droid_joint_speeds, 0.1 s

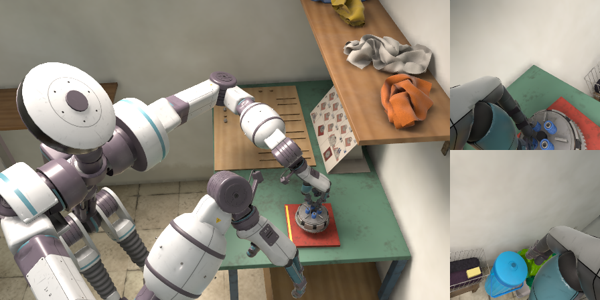R joints 108 14 -58 105 52 -114 70, 686 100 458, 0 1 -100, 100 0 0, 119, tips 21 -14 152, 30 130 154, 6 130 155. L joints -18 71 34 123 42 -68 58, 531 583 126, 1 0 -100, -86 -51 -1, 0, tips 19 -44 153, 28 -68 155, 9 -55 94. Torso joints 474. Base. Camera 959 -335 1351, -50 52 -69, 75 66 -4

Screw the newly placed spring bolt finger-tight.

[0.00, -0.01, 0.00, -0.01, 0.00, 0.00, 0.00, 0.00, 0.000, 0.000, 0.000, 0.000, 0.000, 0.000, 0.000, 0.000, 0.000, 0.00, 0.00, 0.00, -0.01, 0.00, 0.01, 0.00, 1.00, 0.000, 0.000, 0.000, 0.000, 0.000, 0.000, 0.000, 0.000, 0.000, 0.000, 0.000, 0.000, 0.00]
